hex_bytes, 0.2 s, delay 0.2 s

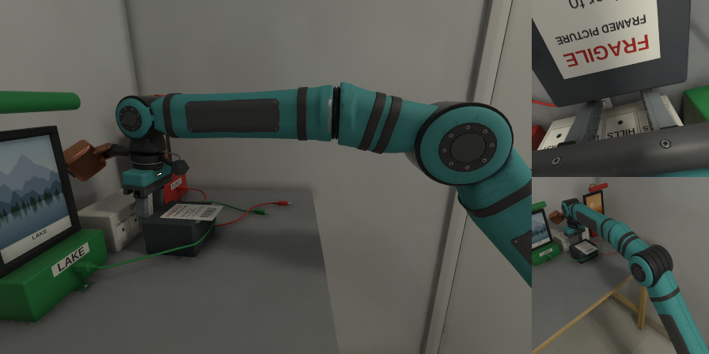R -264 254 553, -9 100 1, -15 0 -99, 46. Camera 308, -1 28 96, 100 2 0

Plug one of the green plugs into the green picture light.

86E7FE8087FD812801952
